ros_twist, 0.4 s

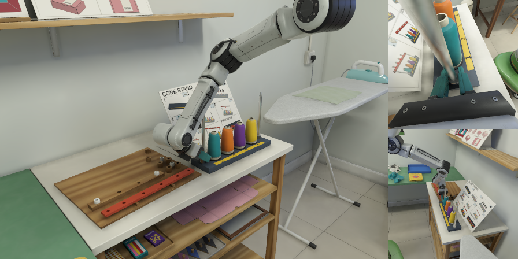R 710 -97 848, -26 -72 -64, -94 34 0, 26. Base. Camera 218 853 1396, 45 -81 -38, -88 -48 -2

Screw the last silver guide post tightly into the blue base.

twist: {linear: {x: 0.000, y: 0.000, z: 0.000}, angular: {x: 0.00, y: 0.01, z: 0.00}}
gripper: {position: 0.041}
cmd_vel: {linear: {x: 0.000, y: 0.000}, angular: {z: 0.000}}
